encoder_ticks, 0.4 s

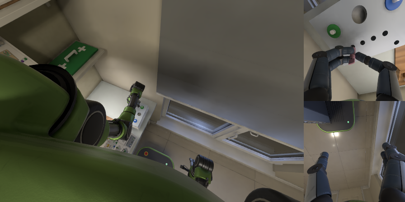R joints -1 -38 112 0 -108 0, 152 -220 119, 11 0 -99, 99 0 11, 126, tips 0 -75 146, 12 74 147, -12 74 147. L joints 13 7 74 -27 -111 -44, 424 353 117, 0 1 -100, -88 47 0, 1, tips 0 10 129, 12 -9 131, -12 -9 131. Torso joints 833. Base. Head 25 62. Camera 90 28 1040, 43 20 -88, 42 -91 0
2041,1615,3327,2050,818,2052,126,0,-75,146,12,74,147,-12,74,147,2201,2129,2894,1736,782,1542,1,0,10,129,12,-9,131,-12,-9,131,833,0,0,2048,2332,2753

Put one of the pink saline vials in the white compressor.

2041,1615,3327,2050,818,2052,126,0,-75,146,12,74,147,-12,74,147,2209,2117,2910,1745,805,1522,0,0,8,129,12,-8,130,-12,-8,130,833,0,0,2048,2333,2753
